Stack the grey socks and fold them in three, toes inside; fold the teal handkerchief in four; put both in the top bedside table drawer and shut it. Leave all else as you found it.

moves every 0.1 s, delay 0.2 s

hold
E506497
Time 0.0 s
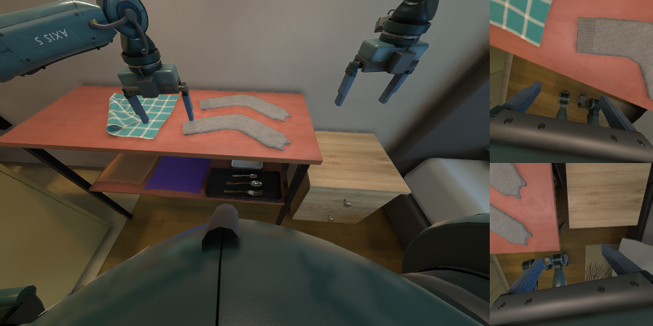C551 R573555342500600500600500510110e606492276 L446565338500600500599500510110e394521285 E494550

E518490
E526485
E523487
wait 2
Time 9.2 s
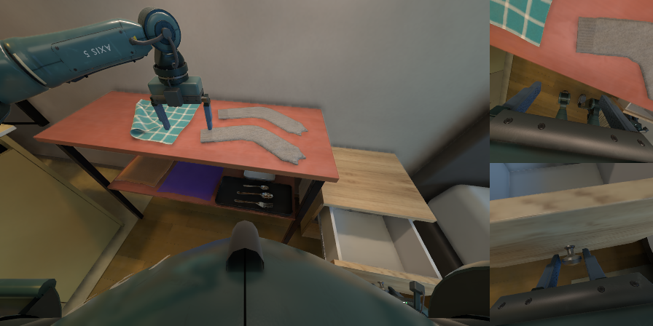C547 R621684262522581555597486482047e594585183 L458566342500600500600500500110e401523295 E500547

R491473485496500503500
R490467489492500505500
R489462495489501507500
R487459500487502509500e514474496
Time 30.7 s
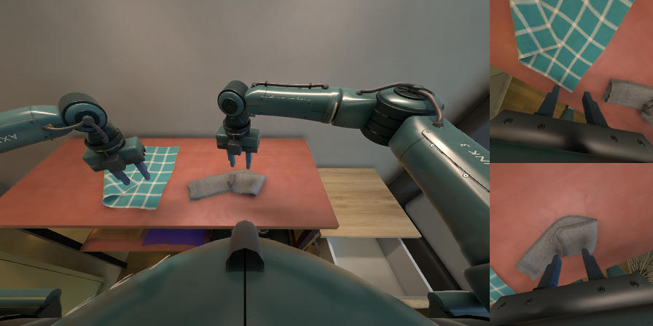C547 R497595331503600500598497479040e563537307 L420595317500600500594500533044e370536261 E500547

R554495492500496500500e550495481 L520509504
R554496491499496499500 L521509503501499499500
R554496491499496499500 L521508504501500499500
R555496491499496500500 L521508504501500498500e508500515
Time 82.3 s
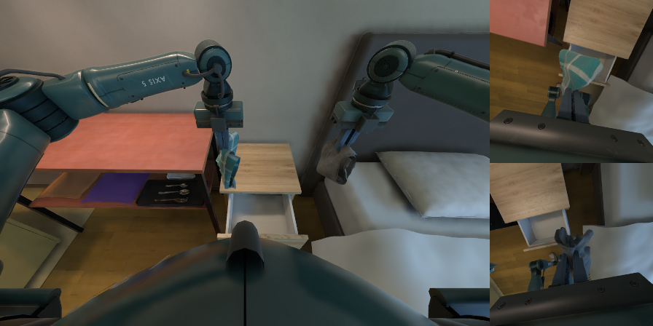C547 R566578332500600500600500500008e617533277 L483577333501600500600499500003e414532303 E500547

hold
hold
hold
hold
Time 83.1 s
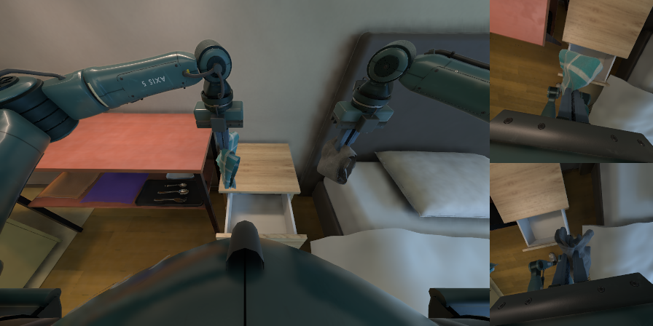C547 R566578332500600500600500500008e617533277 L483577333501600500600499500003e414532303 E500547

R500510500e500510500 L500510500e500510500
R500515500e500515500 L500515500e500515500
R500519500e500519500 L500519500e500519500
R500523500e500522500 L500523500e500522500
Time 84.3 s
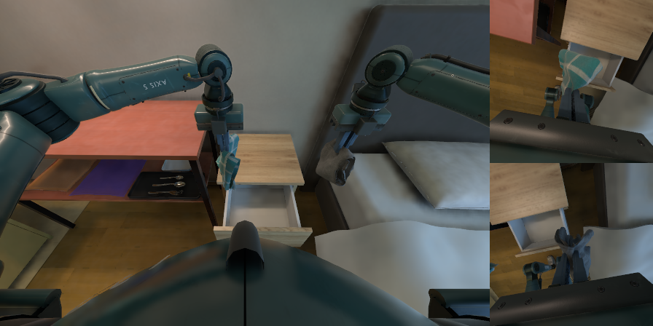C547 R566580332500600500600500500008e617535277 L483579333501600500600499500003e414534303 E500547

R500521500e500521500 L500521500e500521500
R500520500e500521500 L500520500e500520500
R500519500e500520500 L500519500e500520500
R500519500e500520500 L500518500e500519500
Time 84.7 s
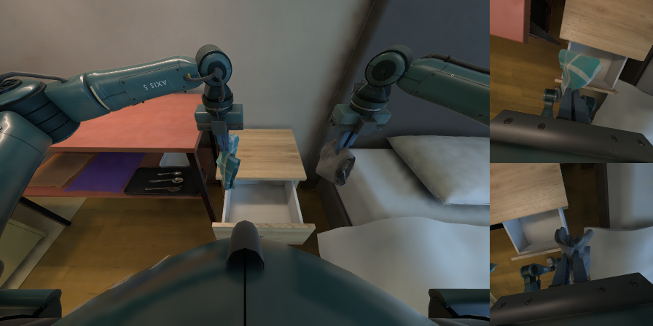C547 R566580332500600500600500500008e617534277 L483579333501600500600499500003e414533303 E500547

R500520500e500520500 L500520500e500520500
R500521500e500520500 L500521500e500520500
R500519500e500520500 L500520500e500520500
R500519500e500519500 L500519500e500519500
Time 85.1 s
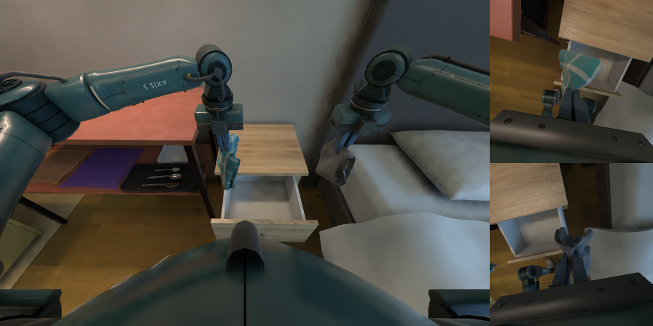C547 R566580332500600500600500500008e617534277 L483579333501600500600499500003e414533303 E500547

R500518500e500519500 L500518500e500519500
R500520500e500519500 L500520500e500520500
R500519500e500519500 L500520500e500519500
R500518500e500519500 L500518500e500518500
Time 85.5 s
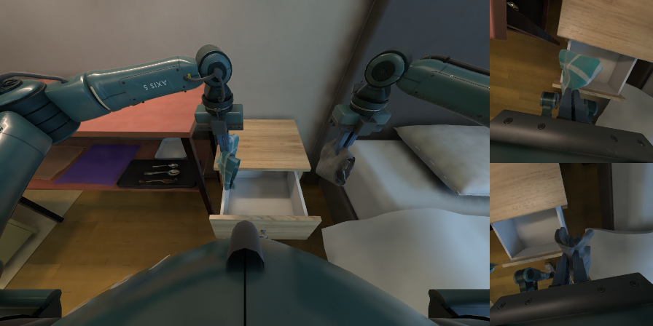C547 R566580332500600500600500500008e617534277 L483579333501600500600499500003e414533303 E500547

R500518500e500519500 L500517500e500518500
R500517500e500518500 L500517500e500518500
R500514500e500516500 L500515500e500516499
R500509500e500513500 L500510500e501513500
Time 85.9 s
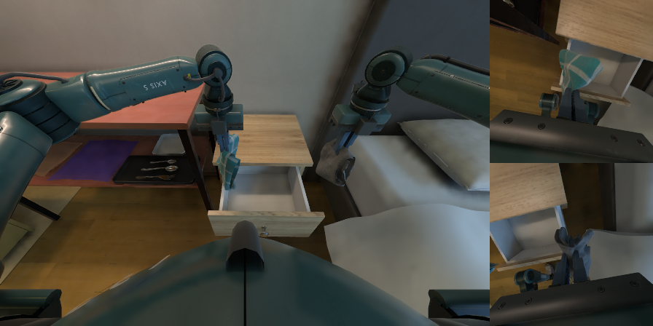C547 R566580332500600500600500500008e617535277 L483579333501600500600499500003e414534303 E500547

hold
R499501500
hold
hold
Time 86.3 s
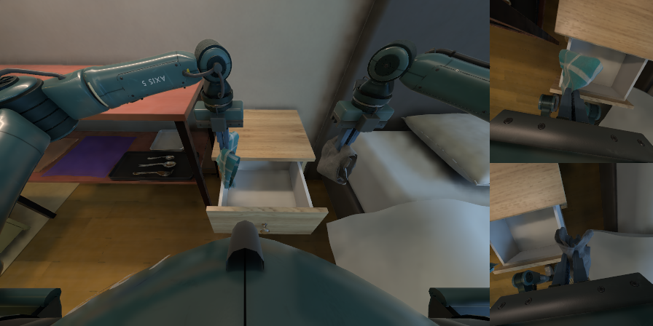C547 R566577332500600500600500500008e617533277 L483577333501600500600499500003e414532303 E500547

hold
hold
hold
hold
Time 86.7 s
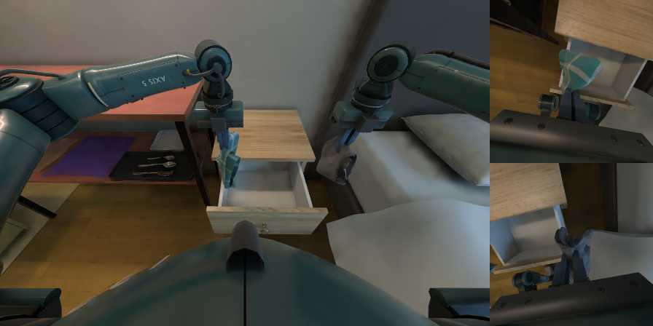C547 R566578332500600500600500500008e617533277 L483577333501600500600499500003e414532303 E500547

L503508502500500499500
L507518504500500498500
L512532508500501497500
L515542511500501495500
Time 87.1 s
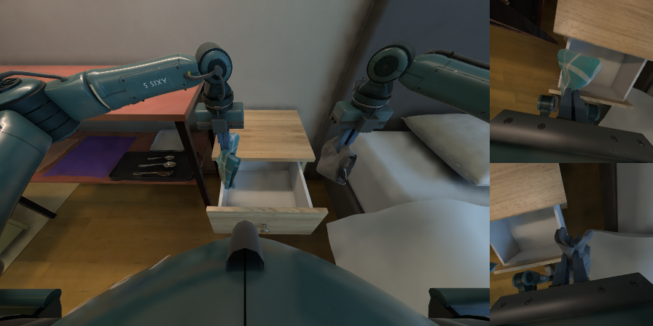C547 R566578332500600500600500500008e617533277 L484579333502600500600498500003e415532303 E500547

L512549510500500493500
L506551508500500491500
L495551505500500489500
L487550502500500488500
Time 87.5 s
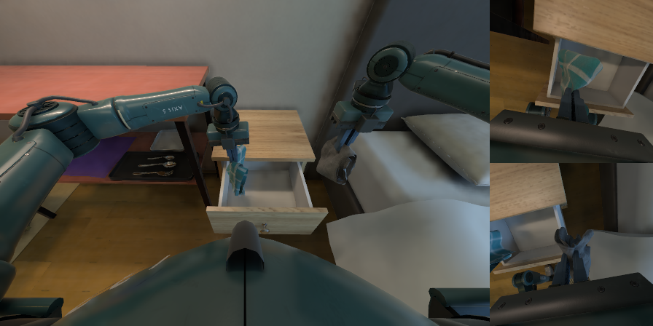C547 R566578332500600500600500500008e617533277 L489597337510600499600490500003e417542304 E500547

L482550500501500489500
L484549499501500490500
L494544500500500493500
L507539500
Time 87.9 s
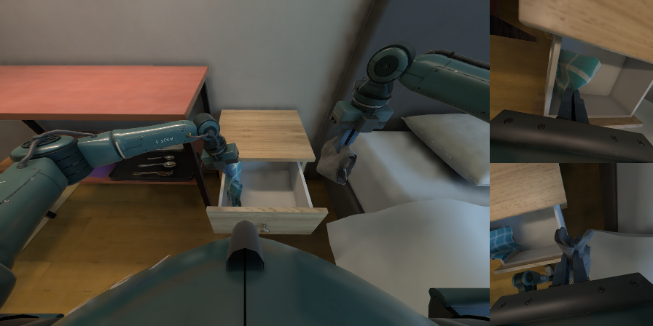C547 R566578332500600500600500500008e617533277 L484619338526597500597474499003e409555298 E500547

L520533499500500500500
L528529499501500503500
L529527500501500505500
L526528499500500506500
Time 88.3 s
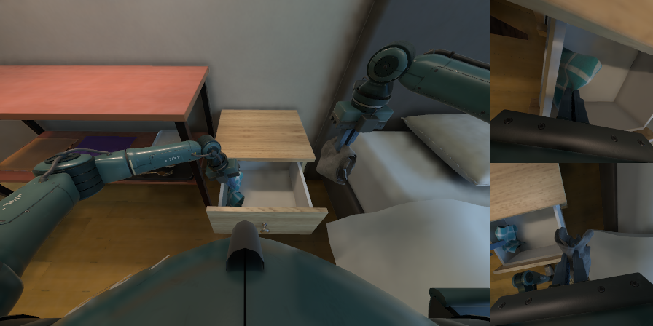C547 R566578332500600500600500500008e617533277 L488635338529596499596471500003e411564296 E500547

L522530499500500507500
L518531499500500508500
L515529500500500508500
L513525500501500507509
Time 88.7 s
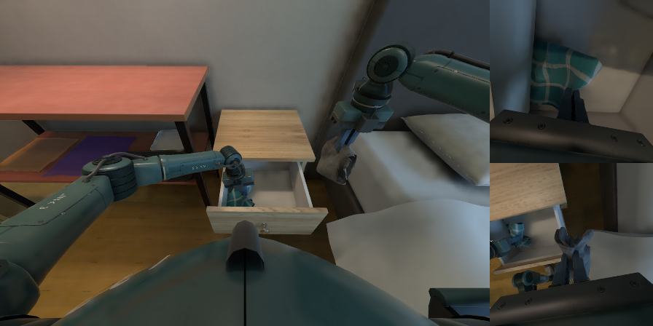C547 R566578332500600500600500500008e617533277 L498645338522598499598478499003e426570299 E500547

L511517499501500505500
L510511499500500503521
L509505500
L508503500500500500515
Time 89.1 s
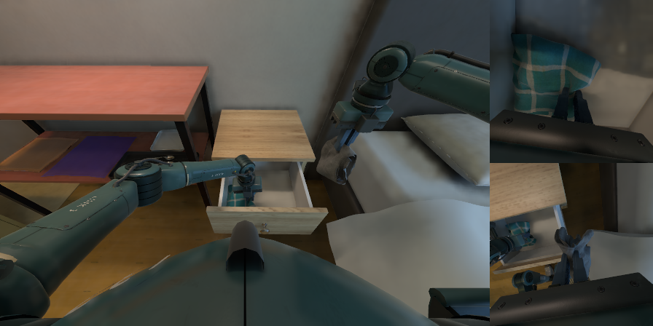C547 R566578332500600500600500500008e617533277 L504656338511599500599489499016e440573298 E500547

L510502500
L514501500
L520500500500500501500
L524497500500500502500
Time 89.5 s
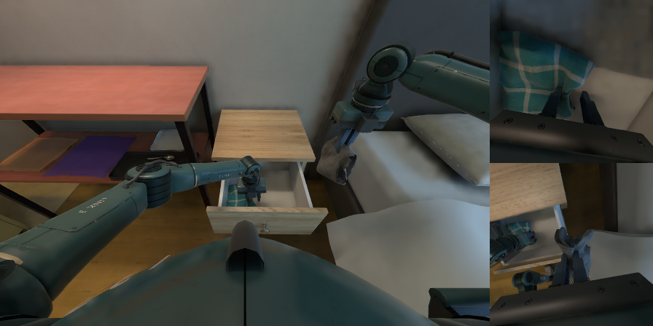C547 R566578332500600500600500500008e617533277 L508657338511599500599489499036e445574298 E500547

L521487499500500504500
L515474500501500505500
L505460501501500505500
L497450501500500505500
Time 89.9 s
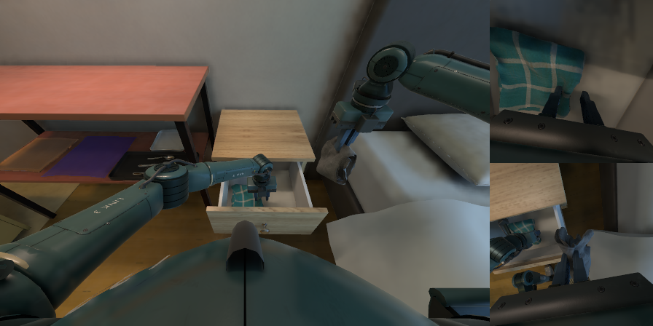C547 R566578332500600500600500500008e617533277 L517654338506600499600494499036e455573297 E500547

L489445502
L486446501500500502500
L483447501
R499501500 L482449499499500500497
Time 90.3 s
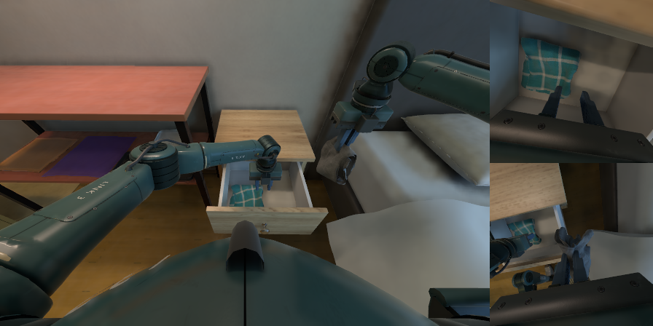C547 R566578332500600500600500500008e617533277 L515633338501600500600499499036e452563302 E500547

R496503501 L476455495
R491507502 L470464489499500500492
R485511504 L463475481
R480514505 L457483475500500500493
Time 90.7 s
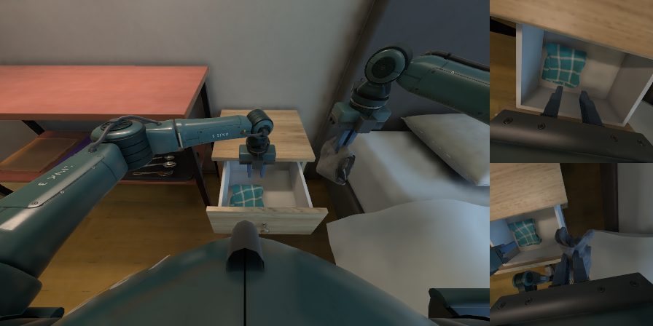C547 R565579333500600500600500500008e617533278 L506612336500600500600500499028e439552306 E500547

R478515505 L453487473
R478515505500501500500 L452488472499500500492
R478515505 L453488472
R478515506 L453488472499500501491
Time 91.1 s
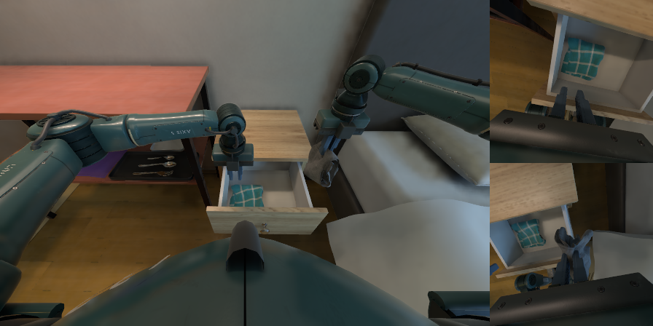C547 R557584334500600500600500500008e613535283 L490605328501600501600499499018e418547304 E500547

R479515506 L454489472
R480514505 L456490474
R484511503 L466492480
R490507502 L478495487
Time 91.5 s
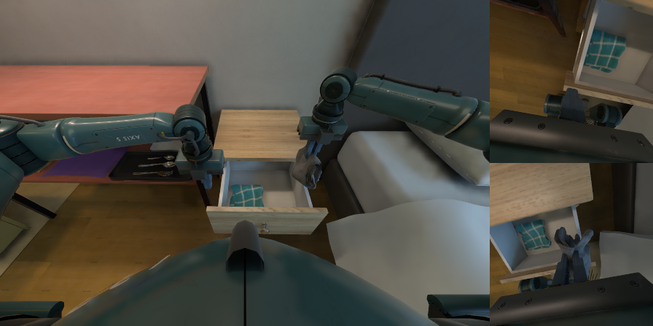C547 R548590337500600500600500499008e607538289 L470600316500600500600500499000e398544294 E500547

R495503501 L490498494
R499501501
L500500500500500500500
R500500500
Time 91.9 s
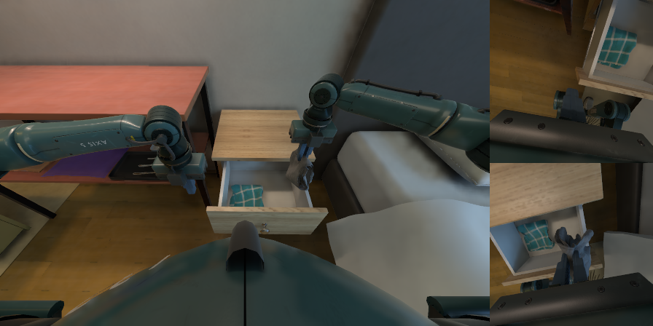C547 R543594338500600500600500499008e603540291 L460598309500600500600500499000e388543287 E500547

hold
L500501500
hold
hold
hold
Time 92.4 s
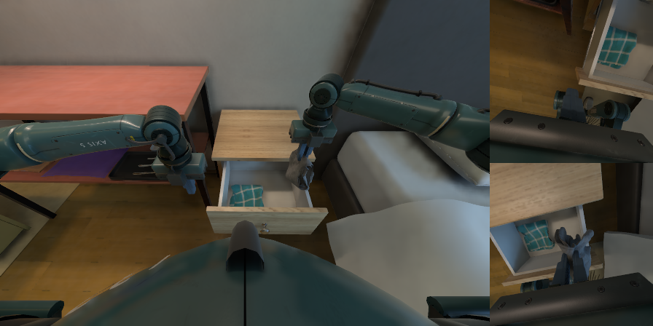C547 R543594338500600500600500499008e603540291 L460598309500600500600500499000e388543287 E500547

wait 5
R500508500
R500519500
R501535500e499511500
R502546500500501500500
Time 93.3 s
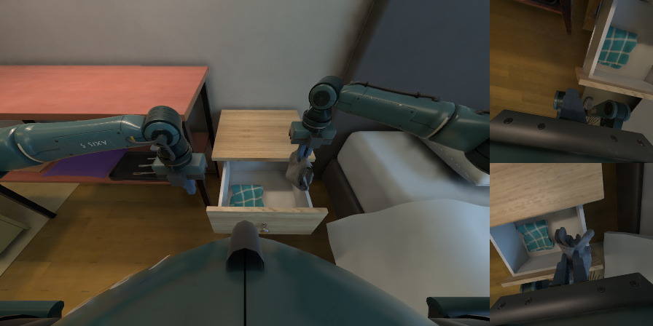C547 R543595338500600500600500499008e603540291 L460598309500600500600500499000e388543287 E500547

R503554500
R504556500
R503554500
R501551500500500500500
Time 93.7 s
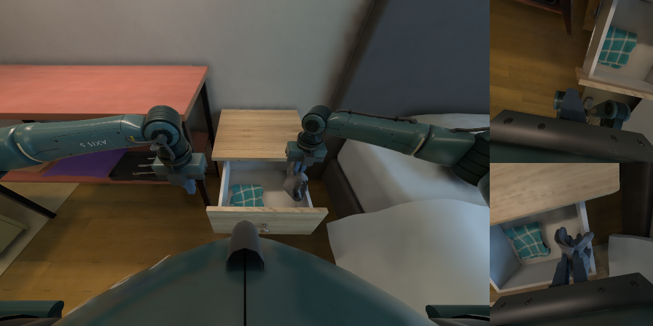C547 R544613338500600500600500499008e602547291 L460598309500600500600500499000e388543287 E500547

R496547500e488519503
R490542499e485517505
R485535500
R481532500
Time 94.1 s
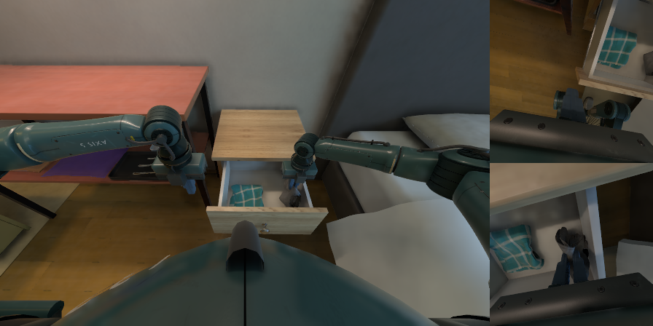C547 R544637338500600499600500499008e599557291 L460598309500600500600500499000e388543287 E500547

R480527501500500501500
R480525500500500502500
R481521501
R483516500501500502509
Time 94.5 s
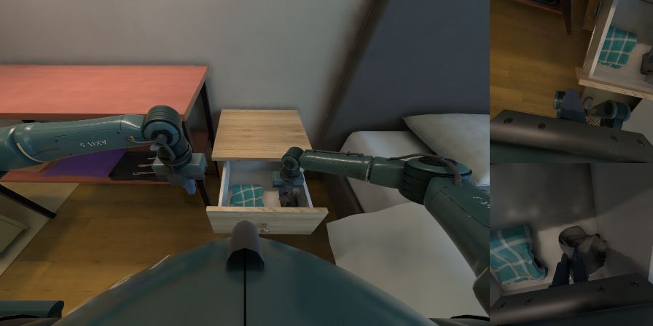C547 R536650338499600499600501499008e591564294 L460598309500600500600500499000e388543287 E500547

R486510500501500503500
R489505500500500503519
R491501501500500502500
R491500500500500502517
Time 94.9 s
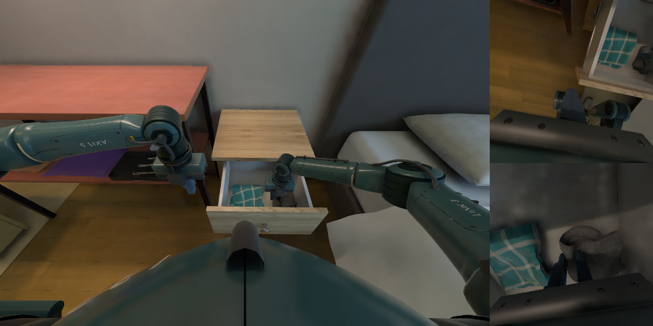C547 R529656338497600500600503499017e585569294 L460598309500600500600500499000e388543287 E500547

R491499500
R489498500
R488492500500500498500
R488483501500500497500e492489508
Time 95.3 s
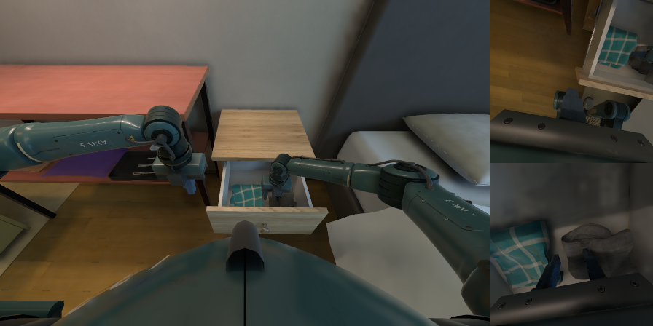C547 R525656338494600500600506499043e583570295 L460598309500600500600500499000e388543287 E500547

R492469501500500497500e498482509 L502501498501499500500
R499457501500500497500e507477507 L504505495502497500500
R507450500500500497500e515475504 L510511487504493501500
R512449500500500498505e519474501 L516518480506488501500
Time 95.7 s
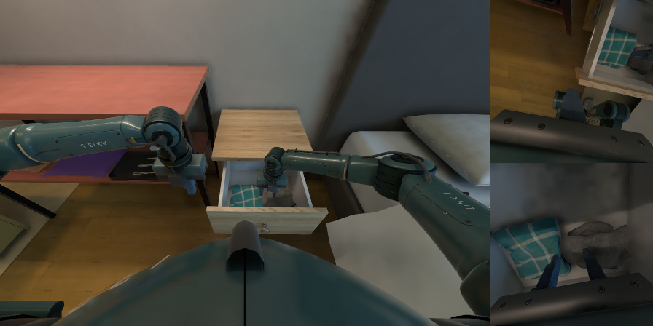C547 R521649338497600500600503499043e580566297 L460598309500600500600500500000e388543287 E500547

R515450499e521476498 L521522475508486501500
R517451499e522475496 L522524473509484501500
R521453498e523476494 L523525475509485501500
R525456496499500500509e524478491 L523525480508487501500
